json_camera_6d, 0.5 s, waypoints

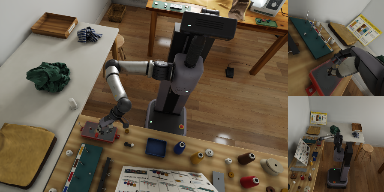R -201 192 897, -9 75 66, -98 7 -21, 21, tips 13 22 105, 20 56 105, 5 56 105, -8 34 56. Base. Camera 1728, 6 -55 -83
{"arm": {"position": [-0.201, 0.192, 0.897], "rotation": [0.203, 0.660, -0.723, -0.975, 0.071, -0.209], "gripper": 0.021, "thumb": [0.013, 0.022, 0.105], "index": [0.020, 0.056, 0.105], "middle": [0.005, 0.056, 0.105], "ring": [-0.008, 0.034, 0.056]}, "base": [0.000, 0.000, 0.000]}

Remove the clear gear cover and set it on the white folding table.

{"arm": {"position": [-0.255, 0.169, 0.898], "rotation": [-0.153, 0.548, -0.822, -0.980, -0.193, 0.054], "gripper": 0.021, "thumb": [0.013, 0.023, 0.104], "index": [0.020, 0.056, 0.105], "middle": [0.005, 0.056, 0.105], "ring": [-0.008, 0.034, 0.056]}, "base": [0.000, 0.000, 0.000]}
